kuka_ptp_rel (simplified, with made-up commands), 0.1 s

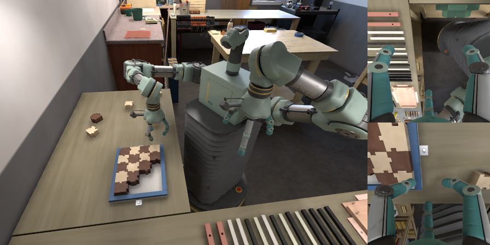R joints 100 24 -84 108 -119 118 17, 438 -63 76, 1 0 -100, -87 -49 -1, 62, tips 0 -39 147, 34 20 146, -34 19 147. L joints 151 57 -107 110 -105 145 -92, 318 311 291, 0 0 -100, 0 -100 0, 142, tips 0 82 147, 71 -41 147, -71 -41 147. Torso joints 250. Base. Camera 754 530 703, -49 -59 -64, -79 62 3

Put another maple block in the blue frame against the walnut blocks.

R: PTP_REL {A1 0.03, A2 4.26, A3 0.45, A4 4.09, A5 0.79, A6 0.22, A7 0.16}
R: GRIP(62.2)
